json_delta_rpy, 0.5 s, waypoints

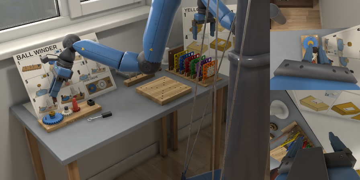R 550 -177 164, 0 0 -100, 0 -100 0, 94. L 294 667 137, -3 49 -87, 100 8 1, 20. Base. Camera -1037 717 776, 85 -26 -45, -33 -94 -7

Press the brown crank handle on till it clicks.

{"right": {"position": {"x": 0.0, "y": -0.1, "z": 0.2}}, "left": {"position": {"x": -24.5, "y": 52.9, "z": -38.1}, "rotation": {"roll": 0.2, "pitch": 0.5, "yaw": 4.8}, "grip": 0.00}, "base": {"forward": 0.0, "left": 0.1, "turn_left": 0.0}}
